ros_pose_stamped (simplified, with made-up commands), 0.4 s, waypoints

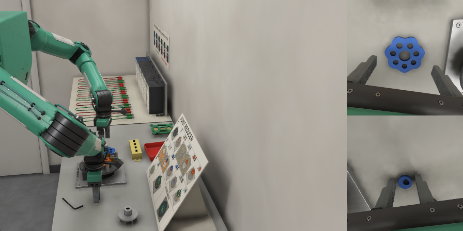R 408 -131 12, 0 0 -100, 5 -100 0, 37. L 404 253 62, -1 0 -100, -10 -99 0, 104. Base. Camera 609 -1414 843, 6 93 -37, 100 -6 1
right_pose: {position: {x: 0.4077, y: -0.1311, z: 0.0121}, orientation: {x: 1.000, y: 0.024, z: -0.002, w: 0.000}}
right_gripper: {position: 0.0373}
left_pose: {position: {x: 0.4038, y: 0.2532, z: 0.0615}, orientation: {x: 0.999, y: -0.052, z: -0.003, w: 0.000}}
left_gripper: {position: 0.1036}
base: {forward: 0.0000, left: 0.0000, turn_left: 0.000}

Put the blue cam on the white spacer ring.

right_pose: {position: {x: 0.4075, y: -0.1309, z: 0.0114}, orientation: {x: 1.000, y: 0.024, z: -0.003, w: 0.000}}
right_gripper: {position: 0.0000}
left_pose: {position: {x: 0.4038, y: 0.2532, z: 0.0616}, orientation: {x: 0.999, y: -0.052, z: -0.003, w: 0.001}}
base: {forward: 0.0000, left: 0.0001, turn_left: 0.000}
